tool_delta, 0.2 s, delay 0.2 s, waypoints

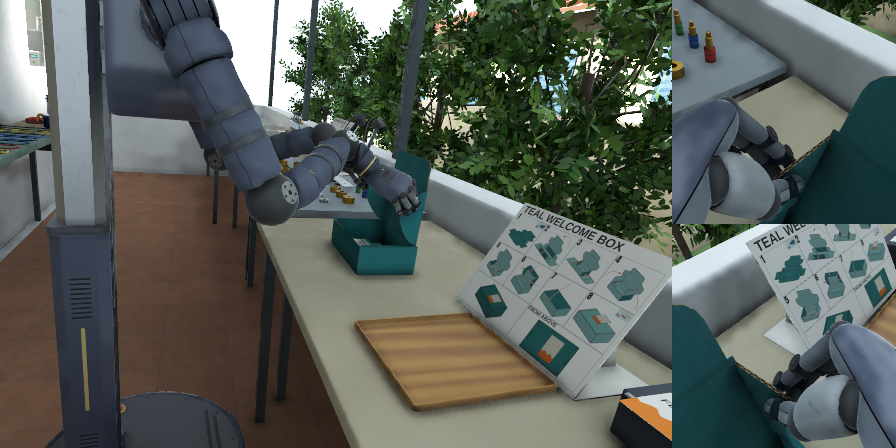R 212 243 1072, 52 70 49, 68 0 -73, 0, tips 16 40 124, 21 55 127, 4 53 125, -12 49 121, -28 49 109. L 148 244 1298, 70 70 -13, -19 1 -98, 0, tips 16 -40 124, 20 -55 126, 4 -52 124, -12 -48 121, -27 -50 109. Base. Camera 1234, 3 28 96, 99 -11 0

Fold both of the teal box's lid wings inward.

R484477501486508510500t500514495i499486495m500499499r500499500l500500500 L484522501513508491501t501489495i500509497m500501499r500500500l500500500 B500500500
